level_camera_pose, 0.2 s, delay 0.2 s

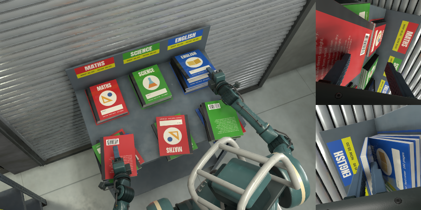R 276 1303 838, -33 35 88, 12 94 -32, 12. L -154 1330 420, -23 38 89, -9 -92 37, 65. Base. Camera 2302, 2 90 45, 100 -2 0
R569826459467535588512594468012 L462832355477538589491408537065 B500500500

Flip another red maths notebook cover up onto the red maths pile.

R569826460468538587513593465028 L462833347477538589490408537066
